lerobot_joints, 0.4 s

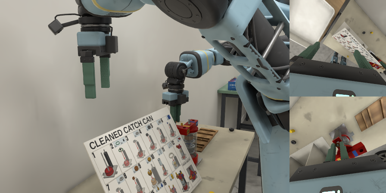R joints 109 38 -106 106 -84 79 88, 431 -167 182, 0 0 -100, -36 -93 -1, 15. L joints -20 129 43 98 -55 93 -125, 402 356 411, 0 0 -100, 40 -92 0, 110. Torso joints 517. Base. Camera 27 809 515, 48 -85 -21, -87 -49 -2
{"right_j1.pos": 109.1, "right_j2.pos": 37.7, "right_j3.pos": -106.0, "right_j4.pos": 106.0, "right_j5.pos": -83.7, "right_j6.pos": 78.7, "right_j7.pos": 87.7, "right_grip.pos": 13, "left_j1.pos": -20.0, "left_j2.pos": 129.0, "left_j3.pos": 42.7, "left_j4.pos": 98.0, "left_j5.pos": -55.4, "left_j6.pos": 92.6, "left_j7.pos": -124.5, "left_grip.pos": 100, "t1.pos": 516.6, "forward.pos": 0.0, "left.pos": 0.0, "turn_left.pos": 0.0}

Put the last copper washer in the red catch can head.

{"right_j1.pos": 108.0, "right_j2.pos": 37.6, "right_j3.pos": -106.5, "right_j4.pos": 106.0, "right_j5.pos": -84.9, "right_j6.pos": 77.7, "right_j7.pos": 88.0, "right_grip.pos": 11, "left_j1.pos": -20.1, "left_j2.pos": 129.0, "left_j3.pos": 42.7, "left_j4.pos": 98.0, "left_j5.pos": -55.4, "left_j6.pos": 92.6, "left_j7.pos": -124.6, "left_grip.pos": 100, "t1.pos": 516.6, "forward.pos": 0.0, "left.pos": 0.0, "turn_left.pos": 0.0}
